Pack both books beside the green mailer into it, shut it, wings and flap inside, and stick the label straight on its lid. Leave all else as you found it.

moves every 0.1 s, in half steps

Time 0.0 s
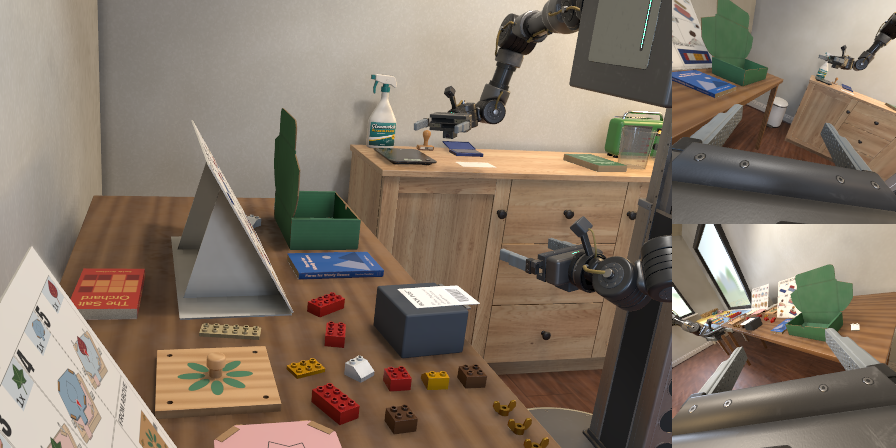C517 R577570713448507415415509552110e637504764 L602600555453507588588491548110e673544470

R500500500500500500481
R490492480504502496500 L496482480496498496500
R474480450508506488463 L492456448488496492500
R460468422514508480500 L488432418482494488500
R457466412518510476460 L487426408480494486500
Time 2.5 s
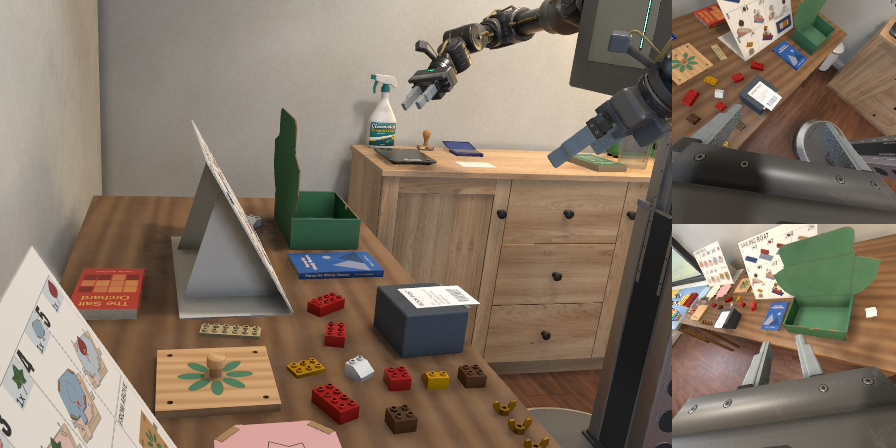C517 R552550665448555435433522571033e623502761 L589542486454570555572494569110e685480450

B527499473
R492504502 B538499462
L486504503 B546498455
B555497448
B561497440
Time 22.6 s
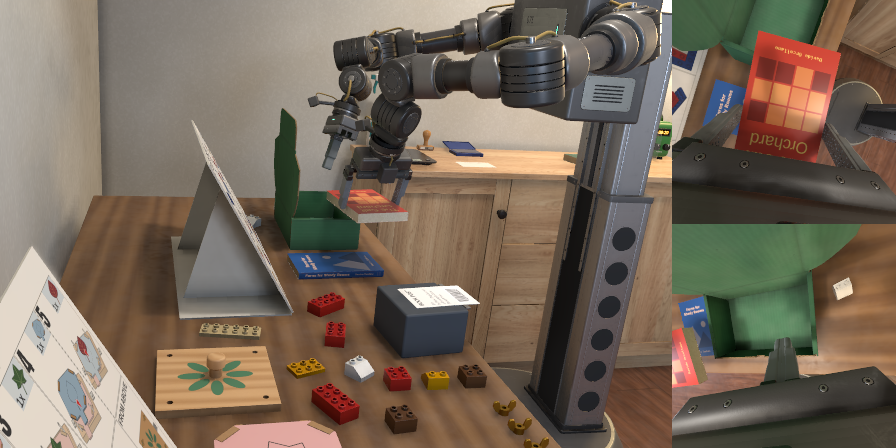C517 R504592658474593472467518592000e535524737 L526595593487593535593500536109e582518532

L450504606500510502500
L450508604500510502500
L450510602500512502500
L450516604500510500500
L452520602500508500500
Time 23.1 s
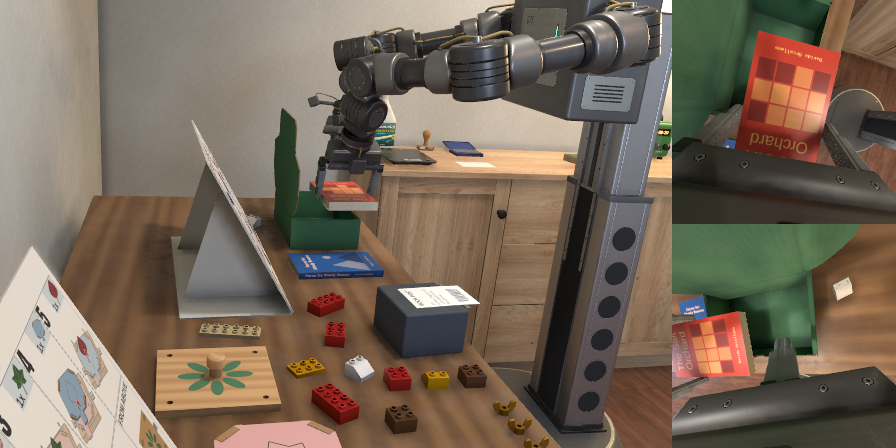C517 R504592659474593472467518592000e535524737 L514597619490593536596500527109e566519555

L452524604500506500500
L454524596
L470516564500502502500
hold
hold
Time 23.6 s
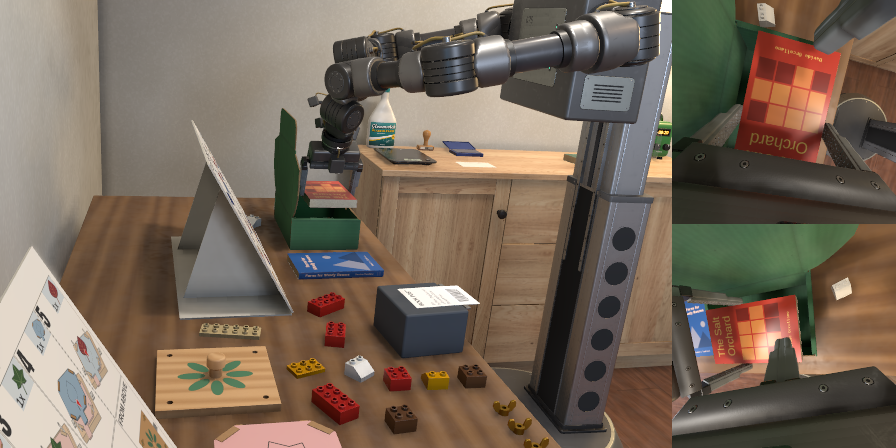C517 R504592659474593472467519592000e535524737 L505602637491593535597501524109e559521576

L502498496
hold
R496506494 L490504498502502500500
R490516480500502498500 L474512490502502498500
R490534468 L468526486
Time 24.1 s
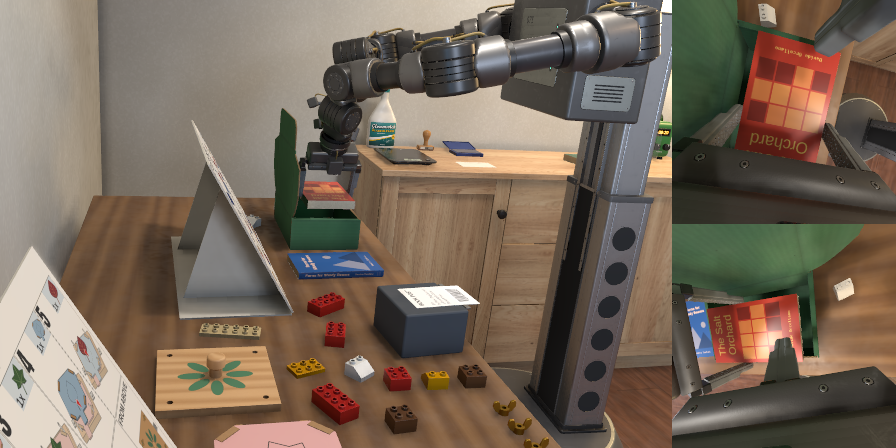C517 R504592658474593472467519592000e535524735 L504603636491593536597501523109e558521578

R490552464 L474540488
R494574466 L488562494
R494594472 L496578500
R498600478 L500578500
R498588482 L500562502
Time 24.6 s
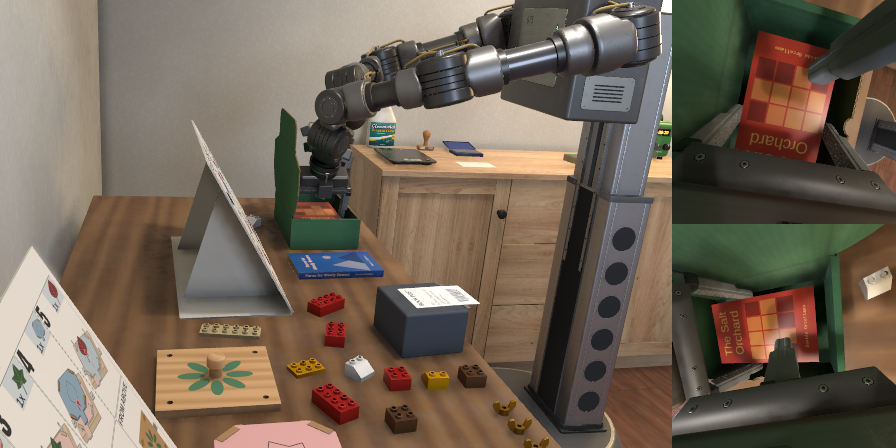C517 R502611650475593473468519593000e538534726 L500618635492593537597499523109e559529588

R498566488 L500540500500500500510
R498544492 L502520500
R500526498
R500512500 L502500500
L502494500
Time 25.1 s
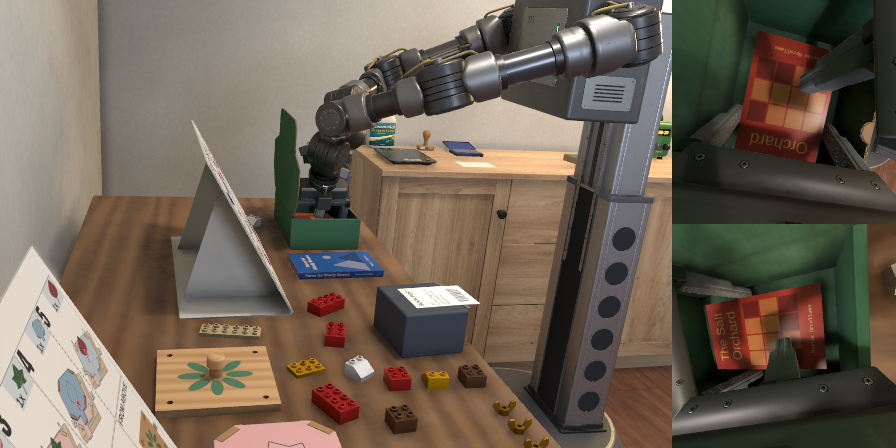C517 R501620648475593472468519593000e540539723 L500623635491593537597500523110e560532593

L500486500
L500480500
L500474500
L500472500502500500500
L500472500
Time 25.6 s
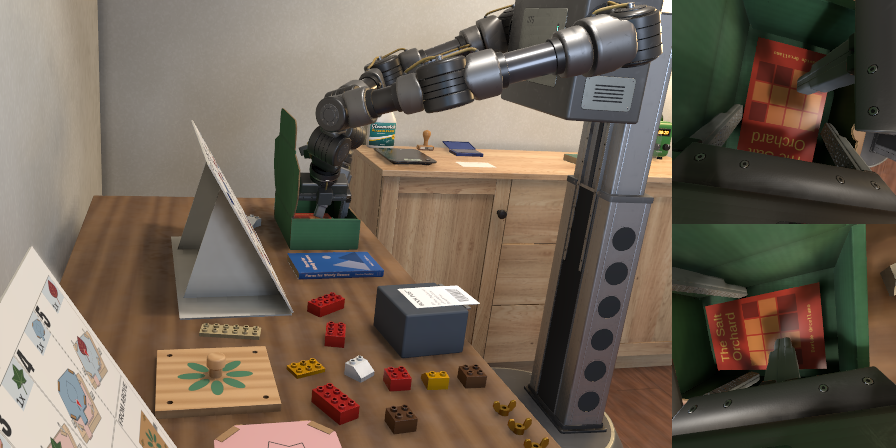C517 R501620648475593472468519593000e540539723 L500619635491593537597500524110e559529589

L500484496
hold
hold
hold
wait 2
L496502500
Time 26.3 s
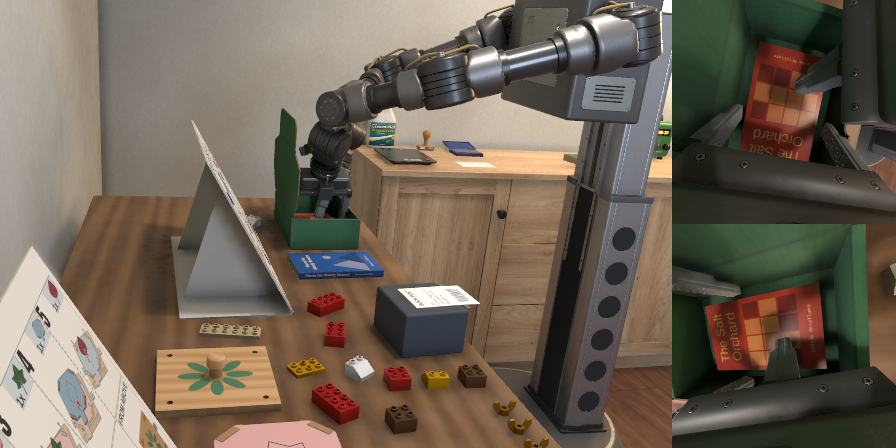C517 R501620648475593473468519593000e540539723 L500617635492592537597499524110e559528587

hold
hold
hold
R502480504 L500470492
R502446510 L502438482
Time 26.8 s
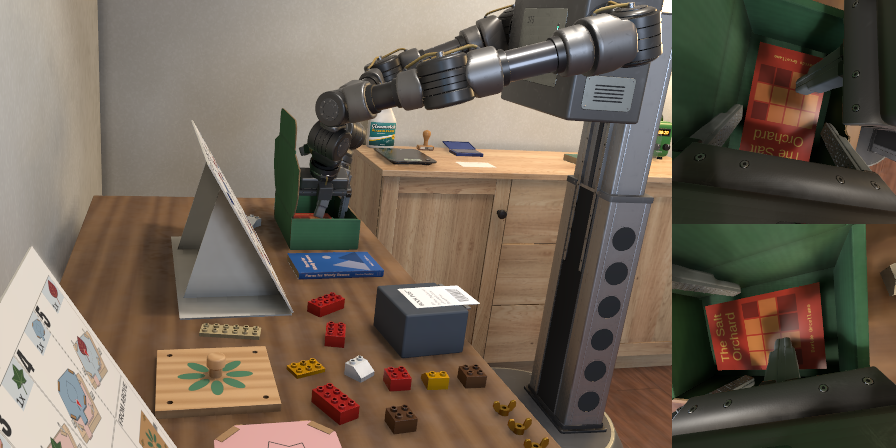C517 R502620649475593473468518593000e539539723 L500616635492592537597499523110e559528587

R504408522 L510410468
R510394538 L524408462500498500500
R522400552 L538432460500486500500
R528416562 L548464462500472500500
R532430570e494448572 L554488464502462500500
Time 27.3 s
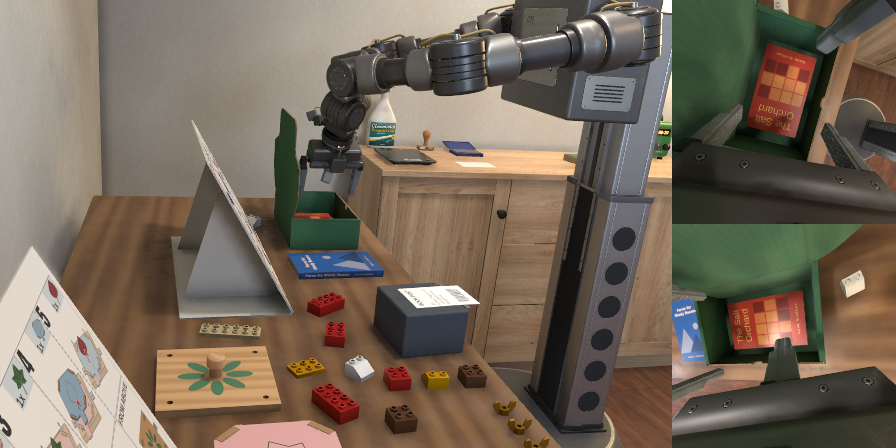C517 R505598658474593472468519593000e536528736 L506599626488592536595500532110e562520565

R534436572e496436578 L554490464502460500500
R538438576e498422578 L550492460504460500500
R538444572e504432572 L544492458502460500500
R526462550e506460550 L532496456502458500500
Re504486522 L520494460502460500500
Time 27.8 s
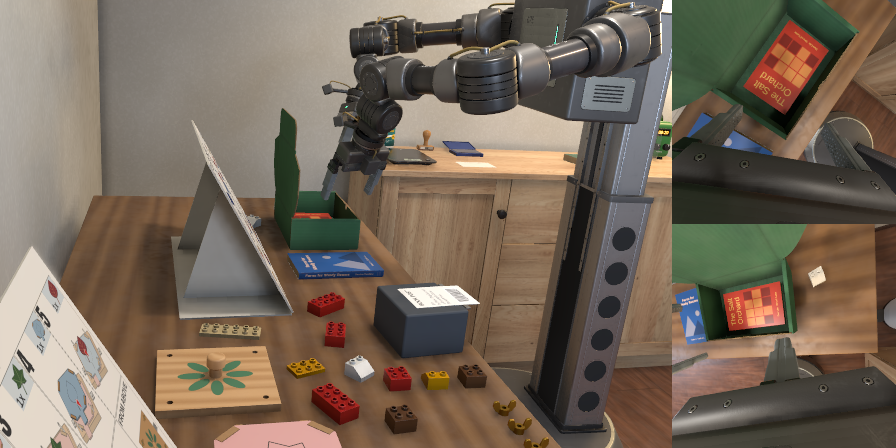C517 R512585674474593472468519593000e536514752 L517597616475592531579500562110e571524548

R502498504 L510500460502460500500
L504500460502460500500
L500500458502460500500
L496498458502460502500
L494500456500460502500
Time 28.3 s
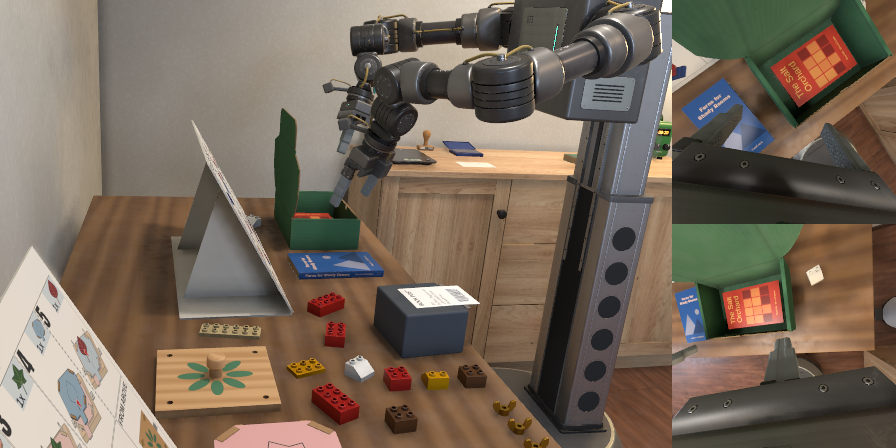C517 R513584674475593472468519593000e536514753 L518596607466591523554499584110e577525541

L492500456500460500500
L490500454502460500500
L490500454502460500500
L492500454502460502500
L492500454500460502500
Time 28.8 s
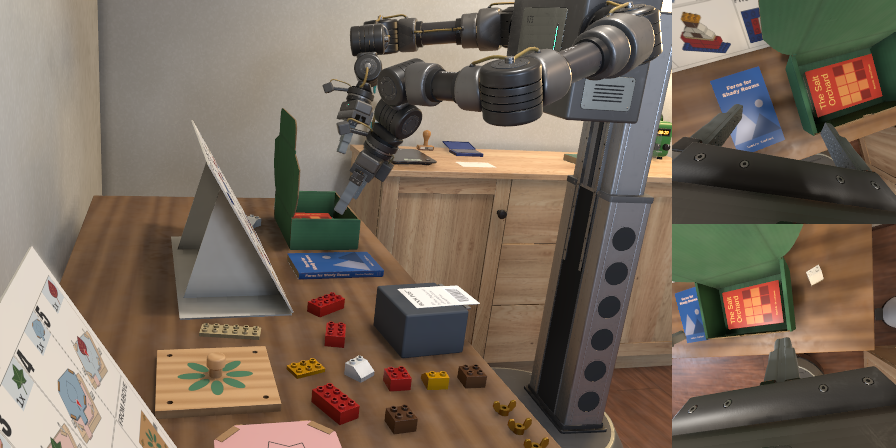C517 R513584674475593473468519593000e536514753 L516596596459591512523498597110e579526538

L492502454500460500500
L492502454502460500500
L492500454502460500500
L494502454500460502500
L494508458500460502500
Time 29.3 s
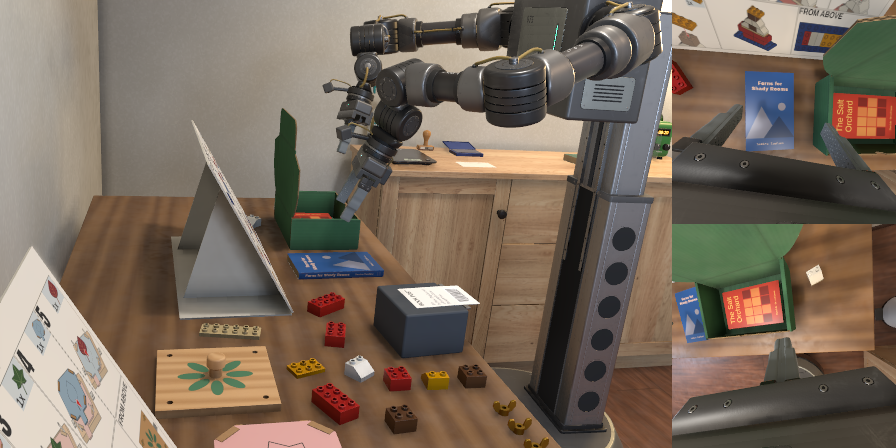C517 R513584674475593473468519593000e536514753 L514597584457590499490496599110e580526537

L496518466500462502500
L496514478502474500500
hold
L500500498
hold
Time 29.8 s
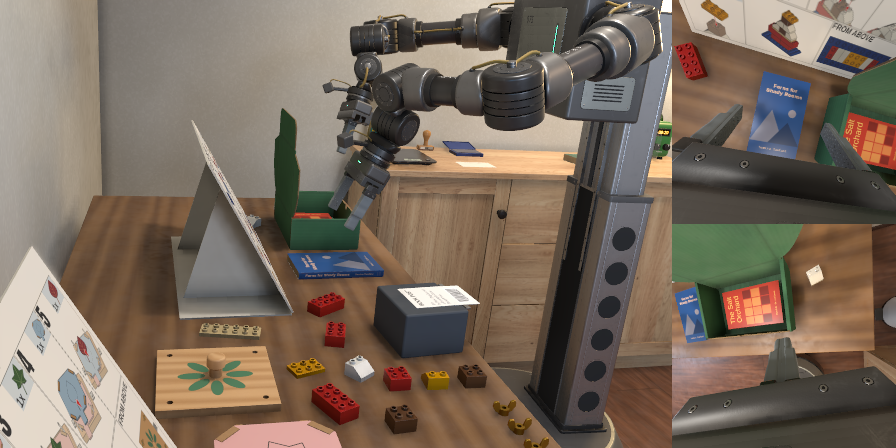C517 R513584674475593473468519593000e536514753 L513599580457590492472495596110e580527538

hold
hold
hold
L500498500
hold
hold
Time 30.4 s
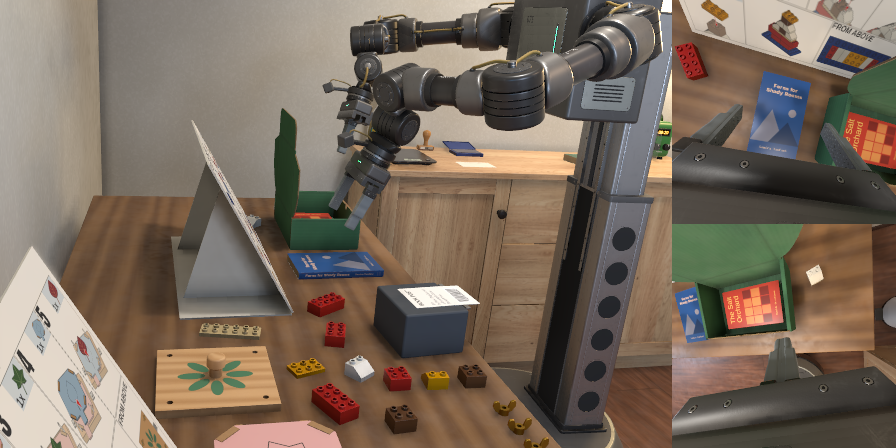C517 R513584674475593473468519593000e536514753 L513599580457590492472496596110e580527538

hold
L504522502
L506546502504500502500
L508564500
L506564498506500502500
L506562500506500502500
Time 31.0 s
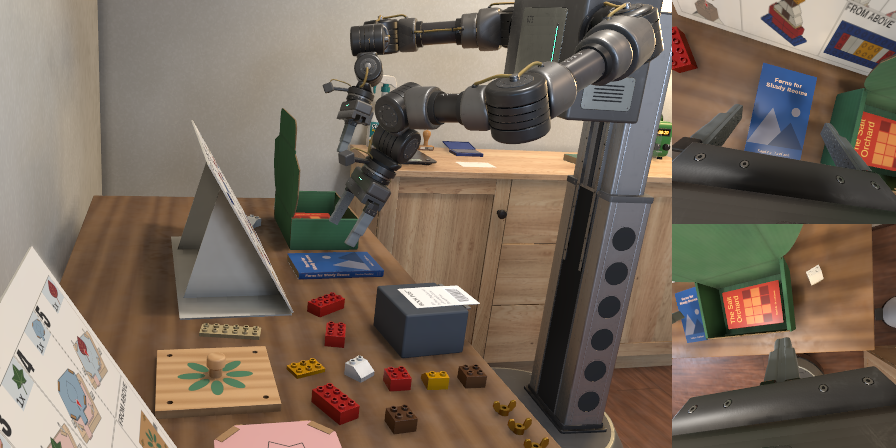C517 R513584674475593472468519593000e536514753 L514607580457590493472494596110e583533537

R500500500 L506560500506500502500
L504552502502500502500
L502546502
L498528504
L498516504498500500500
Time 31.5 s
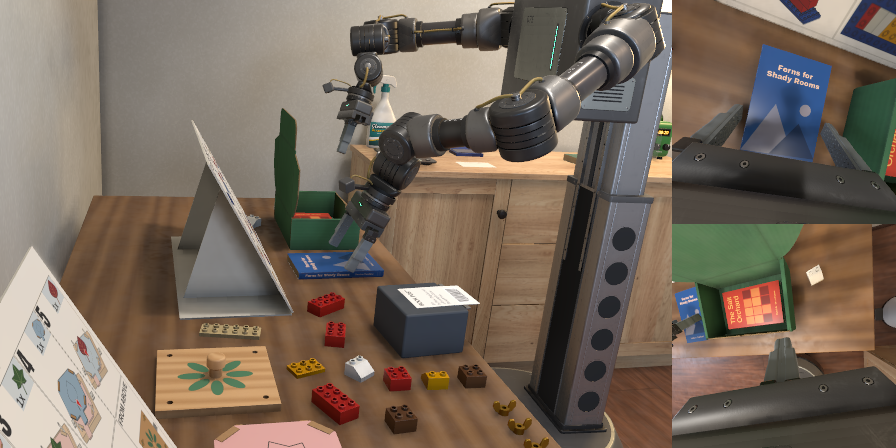C517 R513584674475593473468519593000e536514753 L515621580456590496472491596110e586540538

L498506510496500500500
L498502514494500498500
L496500512494500498500
L496502510
L498506508496500500500
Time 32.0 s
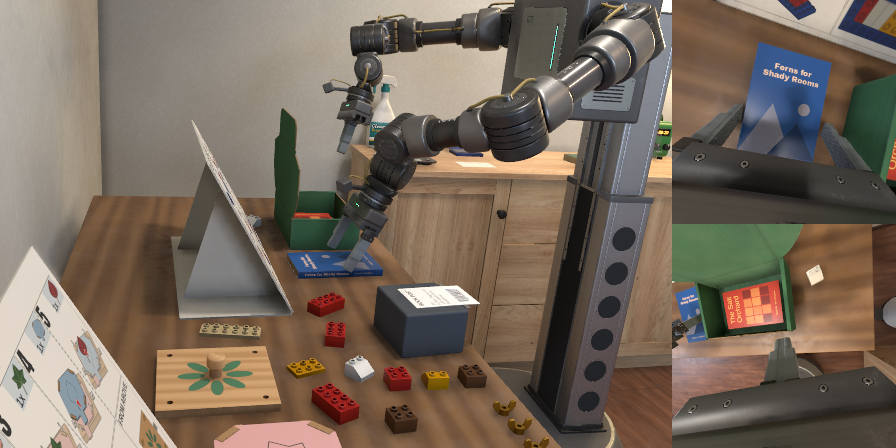C517 R513584674475593472468519593000e536514753 L514622582457590492472495596110e583541542

L500510508496500500500
L500514508494500498500
L498514506492500498500
L500516502
hold
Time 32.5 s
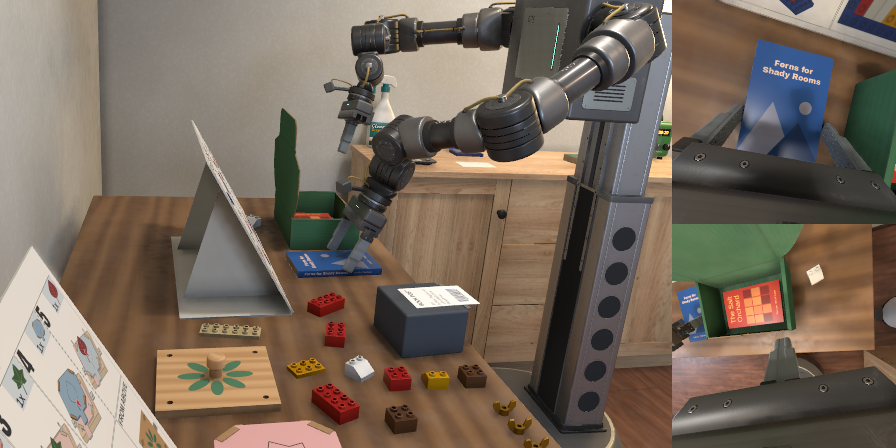C517 R513584674475593472468519593000e536514753 L514623584457590489472499596110e582542545

hold
hold
hold
R480512470 L500502500498500498490
R460526442500498500500 L500502500498500498490
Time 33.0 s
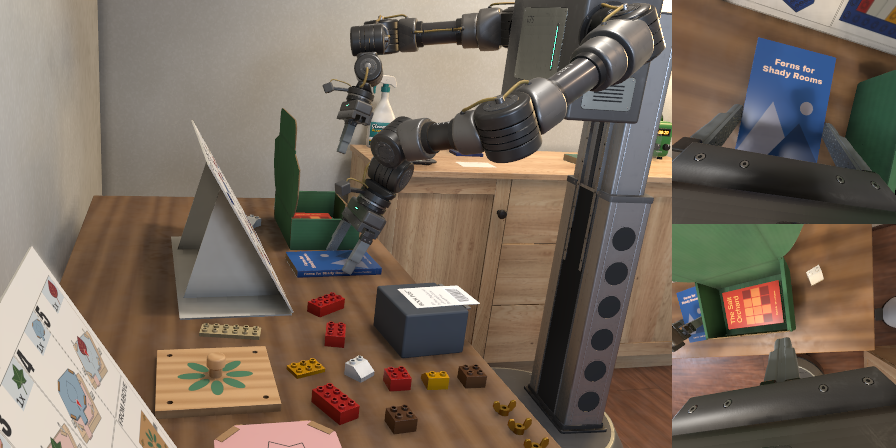C517 R512585673475593472468519593000e536514751 L514624584458590488472500596110e581542545

R448538420 L498498500498500500490
R452536424 L498486496
R470522448 L500458496
R488508480 L504430496500502500500
L520420486498512500500
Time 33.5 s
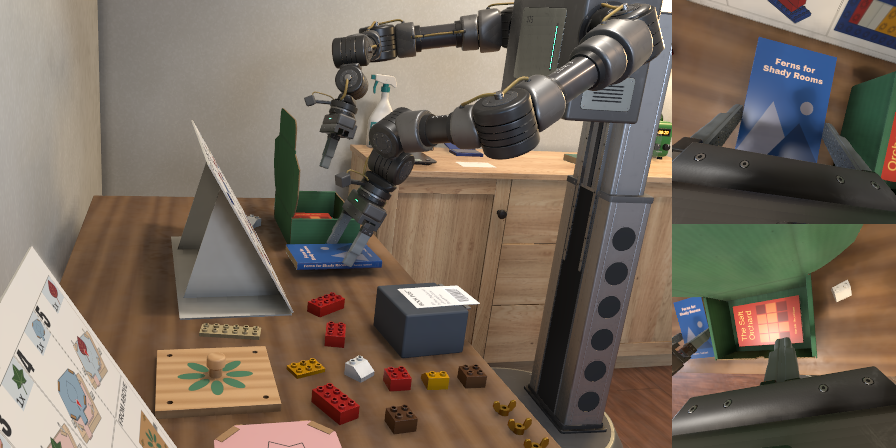C517 R503591659476593473467519593000e534518736 L514620583458590487472500596109e580539544

L538432472494524502500
L552446454492532504500
R500500496 L562456446492538504500
L564458444492540504500
L562460450490540504500
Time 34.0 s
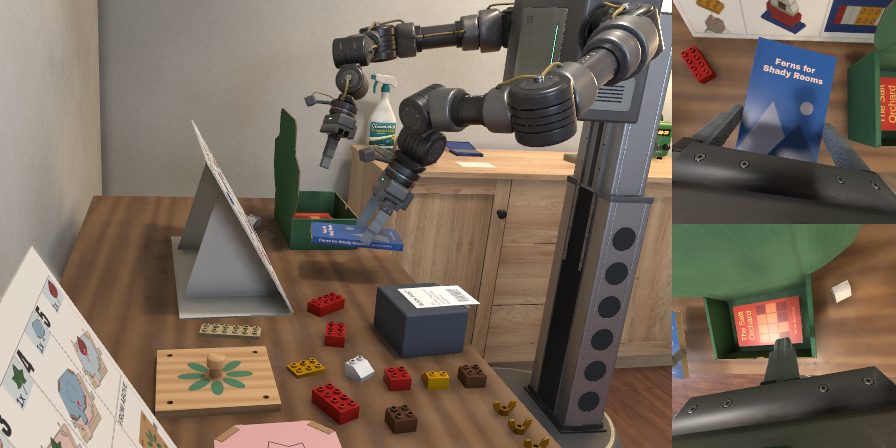C517 R503591659475593472467519592000e534518737 L524606575454588493494505600109e592531527

L554464462490540504500
L544468474490540504500
L530472490492540502500e544474464
L518476506494540500500e526476476
L504482528498540498500e504484492
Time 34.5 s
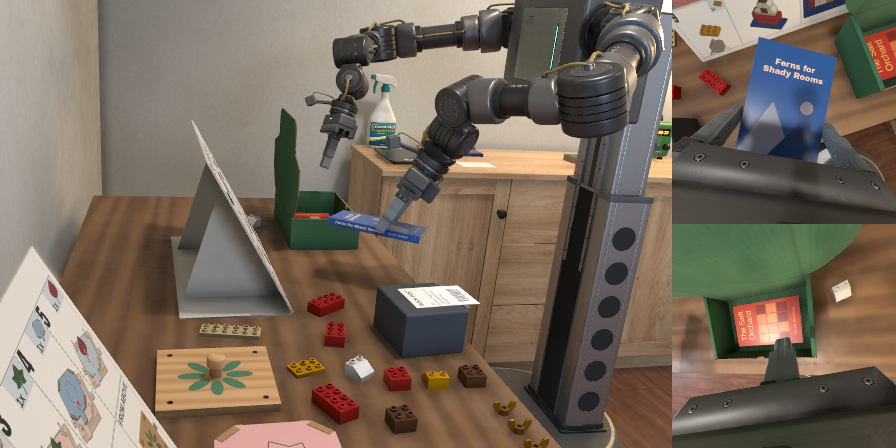C517 R503591659475593472467519592000e534518737 L535597568451587504530513594109e605524516

L492486544500540496500e486490504
L480490564502542494500
L468494576502542494500
L460496588502540494500
L456498590502540494500
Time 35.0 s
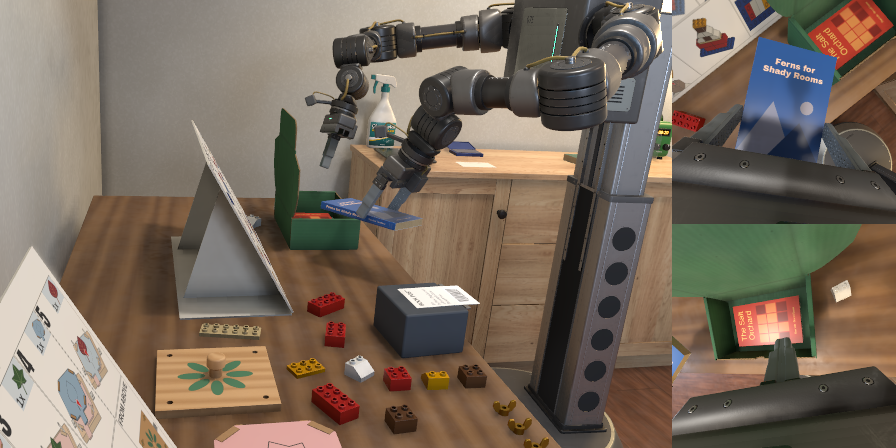C517 R503591659475593472467519592000e534518737 L530596583459589520561510579109e596523521

L456498594502540494500
L456498592502540494500
L456500592502540494500
L456498590500540496500
L458500592500540496500
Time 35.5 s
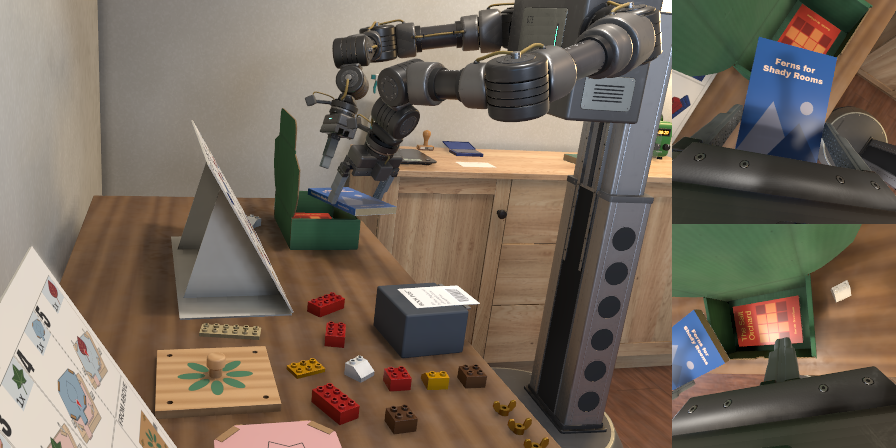C517 R503591659475593472467519592000e534518737 L519596605473590533584505554109e579524538

L458504592502540496500
L454510594504534494500
L452516598504526496500
L450522602504522498500
L454524598504518498500
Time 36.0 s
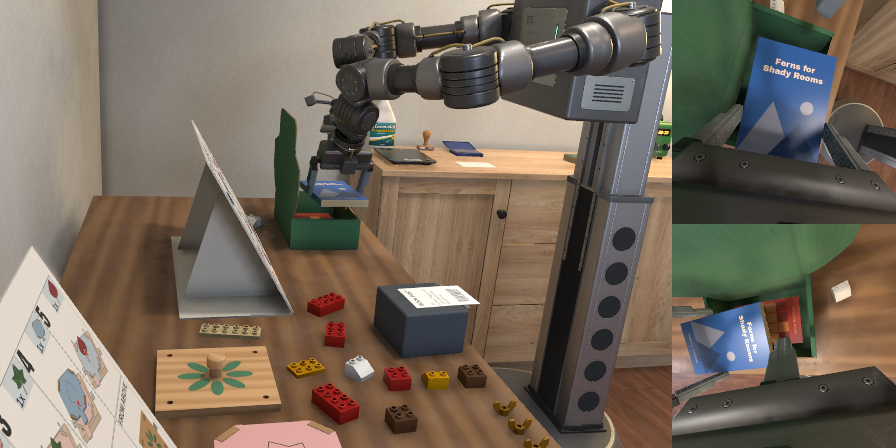C517 R503591659475593472467519592000e534518737 L508599628487590541595501530109e564523562

L470516566502512500500
L488506528
L498500500
L502498494502500500500
hold
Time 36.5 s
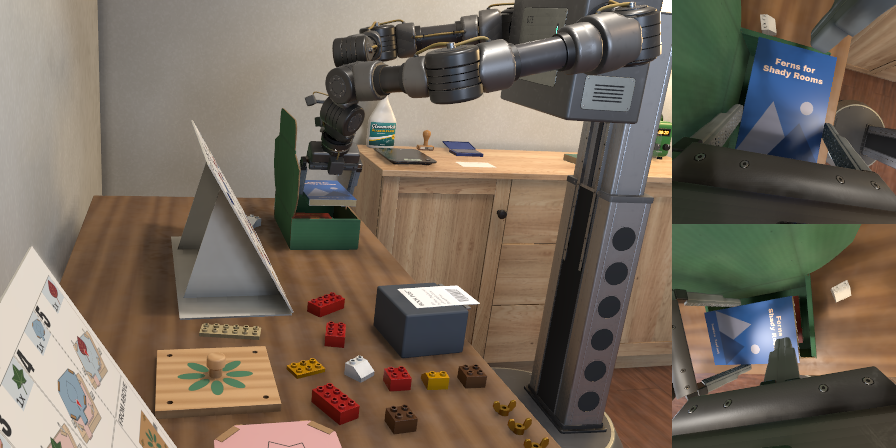C517 R503591659475593472467519592000e534518737 L504601636489590542597500525109e560523573

hold
L500500502
hold
R500500496 L498500498
R498510484 L486508494
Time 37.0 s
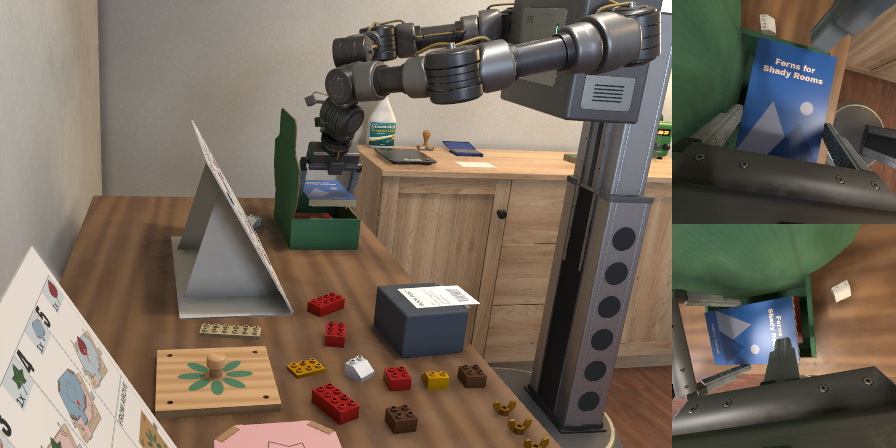C517 R503591659475593472467519592000e534518737 L504601637489590542597500525109e560523573

R496522472500502500500 L472518492
R494544462 L472536494
R494560460 L480548496
R498572462 L494556498
R498572466 L498552498
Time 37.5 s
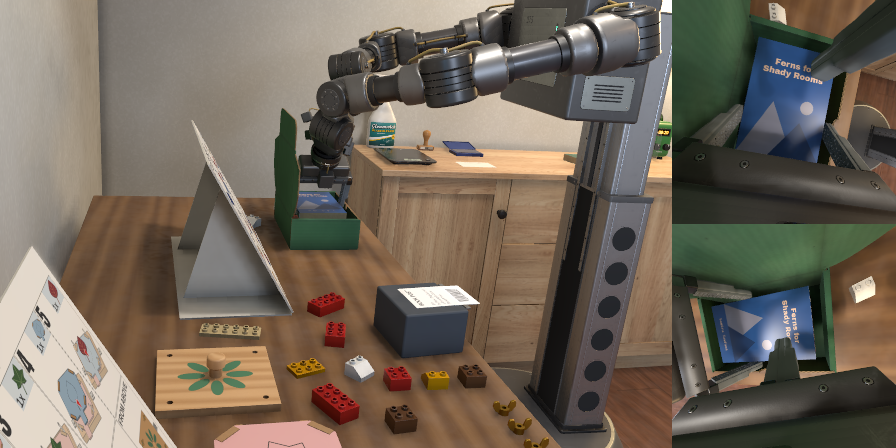C517 R501600652475593473468519593000e534524727 L500609635490590542597500524109e559527580

R500570472 L502548498
R498564478 L500540500500500500510
R500550488 L500526502
R500536496 L500512502
R502518500 L500498500
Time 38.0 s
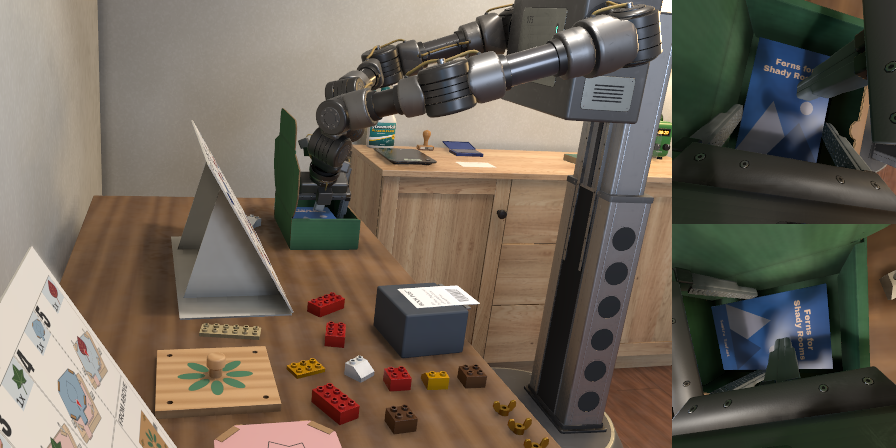C517 R501616646475593473468519593000e537532721 L499618635490590542597500524110e560531585

L502496500
L502488500
L500482500
L500478500
L500480498
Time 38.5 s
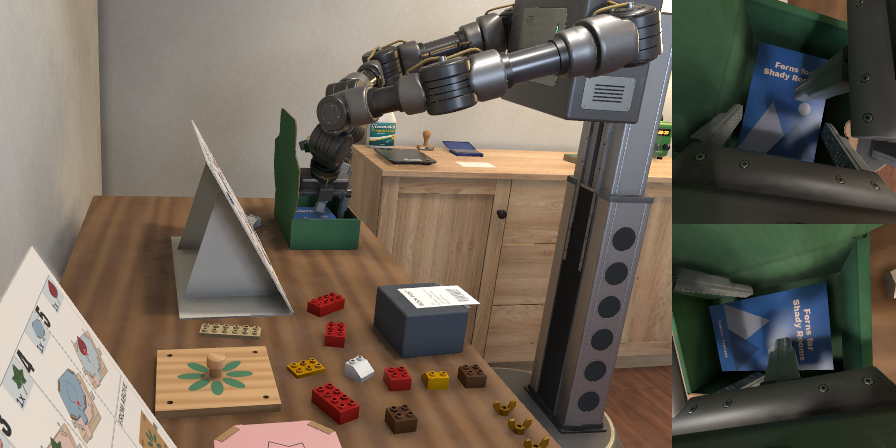C517 R501617646475593472468519593000e537533721 L500616635489590542597500524110e560530583

L500480498
L500482498
hold
hold
hold
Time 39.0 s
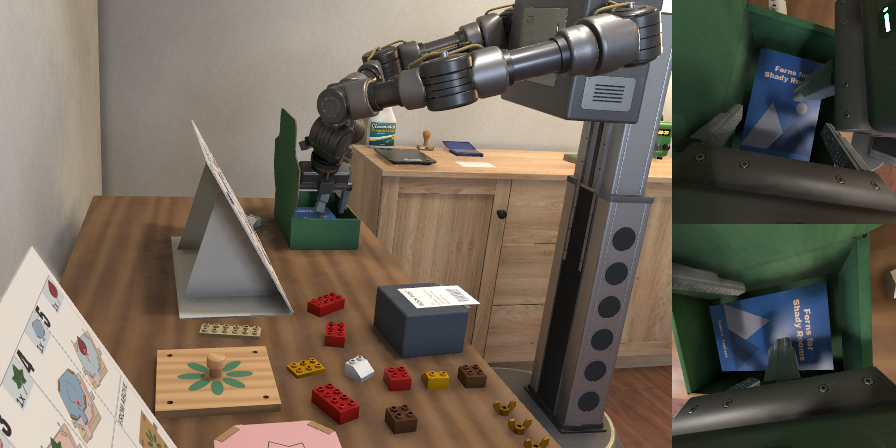C517 R501617646475593472468519593000e537533721 L500612635490590542597500524110e559528581

R500478506 L500476494
R500452514 L504450484
R502420524 L510428470
R510414538500498500510 L522426460500500500480
R510428558498486506509 L522426444506490502500
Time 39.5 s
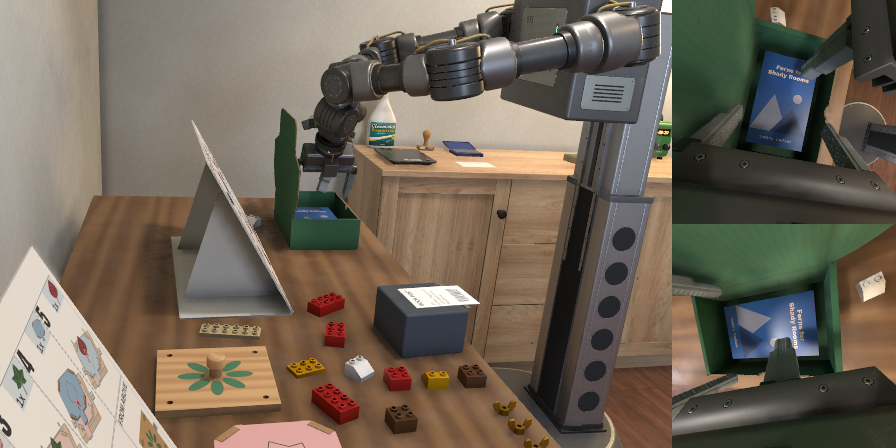C517 R502603651475593472467519592005e535526727 L502599629489590542597500525109e560522571

R506452574496472510514 L520436428510480504460
R500468584494464514500e510474616 L520446408514474506500
R496470580494462514511e516472612 L522456400514474506463
R490470572494462514500e520478596 L524462392514472506500
R482470560494462514504 L520462390514472506475
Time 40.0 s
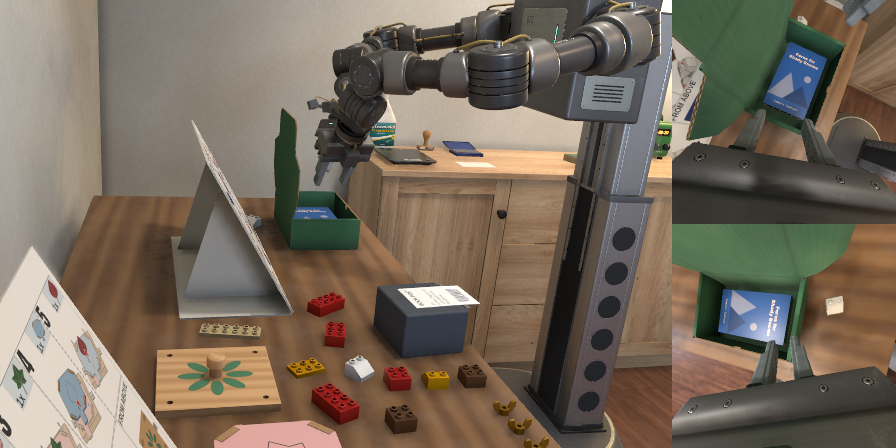C517 R502595668474589462442517580019e537520752 L506588609476585547590501543051e573520543

R472470552494462514500 L506462392514470506500
R466470544494462514505 L482462402514472506500
R460470540496462514500 L442470430512476506500
R456470538494462514504 L412478460510482504500
R458472534494462514500 L428488486504490502500
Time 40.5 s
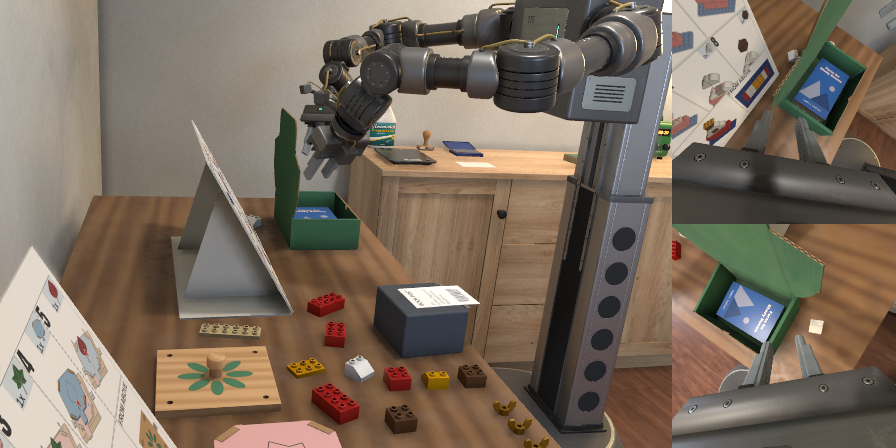C517 R493587680478583449417511554032e541516764 L497580589462578550579499562034e582519532

R454474532494464514500
R450472520494464514500
R440470504494462514500
R424474478496464514500
R416482460496466514503 L498502500
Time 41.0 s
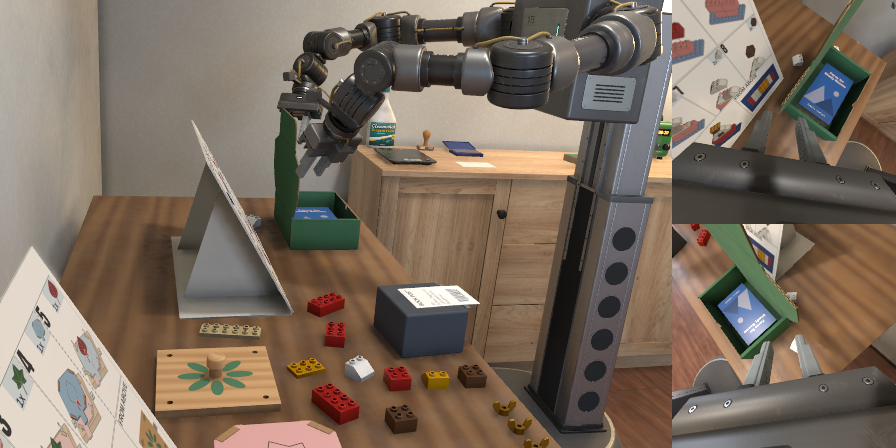C517 R478581681486579440404503526032e539511760 L495580589461578549578500563034e580518534

R438490464498478510500
R472494484
hold
hold
hold
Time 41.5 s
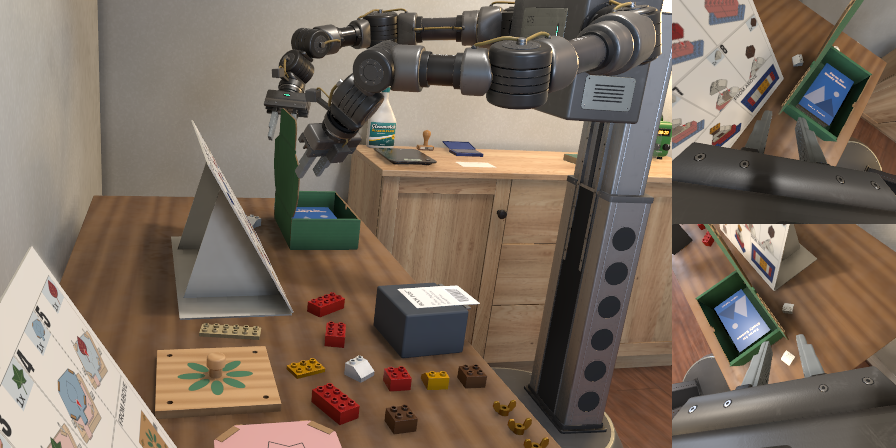C517 R473580678488578438402500519035e535509750 L495580589461578549578500562034e580519535

hold
hold
hold
hold
hold
